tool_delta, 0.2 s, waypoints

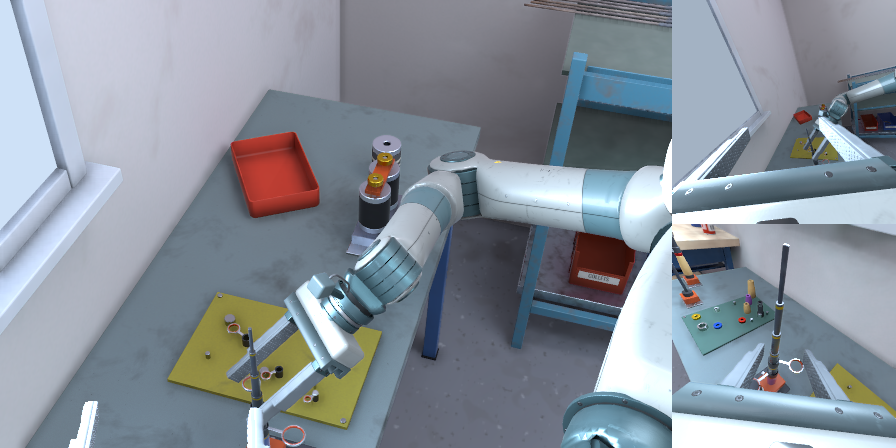R -120 949 699, -73 60 -33, -41 0 91, 72. L -140 617 424, -10 17 98, 98 17 7, 128. Base. Camera 1097, 0 67 74, 100 0 0

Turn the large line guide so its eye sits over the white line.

R486489480500500500500 L501501500500500500500 B500500500
